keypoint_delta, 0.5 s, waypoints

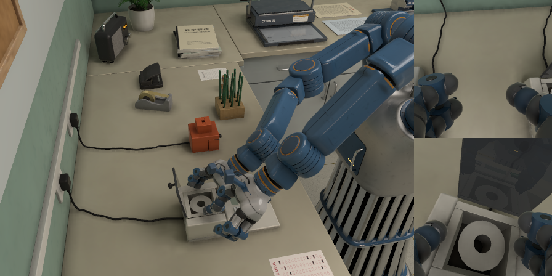R -16 768 694, -73 66 -18, -38 -17 91, 68, tips 0 -47 116, 15 43 117, -15 44 117. L 31 644 517, -70 71 -13, -19 0 98, 45, tips 0 34 116, 15 -33 117, -15 -33 117. Camera 1703, 0 63 77, 100 1 0

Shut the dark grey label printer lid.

R498438578503499500501501489t500502500i500500500m500501500 L425506577502501505503501496t500500500i500500500m500500500
